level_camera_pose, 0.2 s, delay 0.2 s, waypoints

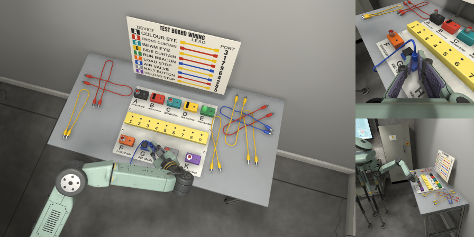R -110 1094 264, -49 58 65, 80 0 60, 13. Base. Camera 2020, -1 94 34, 100 1 0
R473774316451558565580500560013 B500500500

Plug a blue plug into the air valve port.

R473774316451558566580499560008
